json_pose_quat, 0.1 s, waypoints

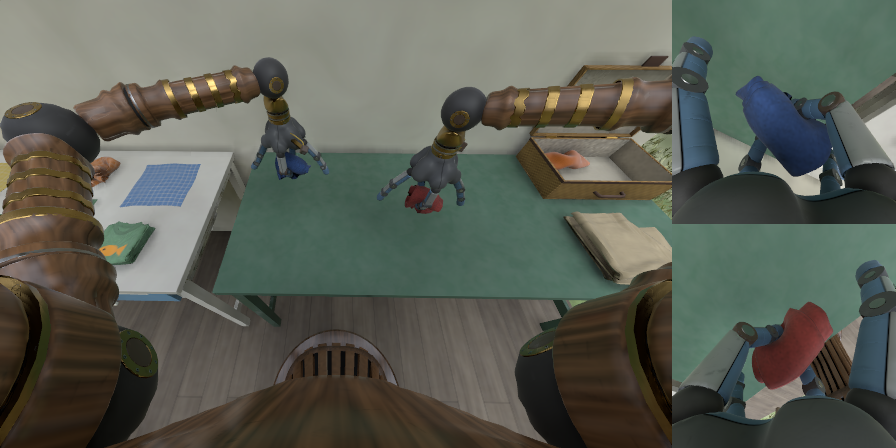R 556 -257 1016, 0 0 -100, -100 8 0, 12, tips 0 -14 179, 122 0 174, -3 17 179, -121 0 175. L 689 158 1017, 0 0 -100, -100 9 0, 21, tips 0 20 177, 121 0 174, 1 -21 176, -126 0 173. Base. Head 0 56. Camera 108 0 1551, 55 0 -83, 1 -100 0
{"right": {"position": [0.556, -0.257, 1.016], "rotation": [0.001, 0.677, -0.736, -0.002], "gripper": 0.012, "thumb": [0.000, -0.014, 0.179], "index": [0.122, 0.000, 0.174], "middle": [-0.003, 0.017, 0.179], "ring": [-0.121, 0.000, 0.175]}, "left": {"position": [0.689, 0.158, 1.017], "rotation": [0.001, -0.676, 0.737, 0.001], "gripper": 0.021, "thumb": [0.000, 0.020, 0.177], "index": [0.121, 0.000, 0.174], "middle": [0.001, -0.021, 0.176], "ring": [-0.126, 0.000, 0.173]}, "base": [0.000, 0.000, 0.000], "head": [0.005, 0.979]}

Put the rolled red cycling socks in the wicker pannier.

{"right": {"position": [0.556, -0.258, 1.016], "rotation": [0.001, 0.673, -0.739, -0.001], "gripper": 0.000, "thumb": [0.000, -0.010, 0.176], "middle": [0.000, 0.007, 0.175]}, "left": {"rotation": [0.002, -0.673, 0.739, 0.000], "gripper": 0.018, "thumb": [0.000, 0.019, 0.176], "index": [0.121, 0.000, 0.175], "middle": [0.000, -0.020, 0.176], "ring": [-0.133, 0.000, 0.168]}, "base": [0.000, -0.010, 0.000], "head": [0.009, 0.979]}
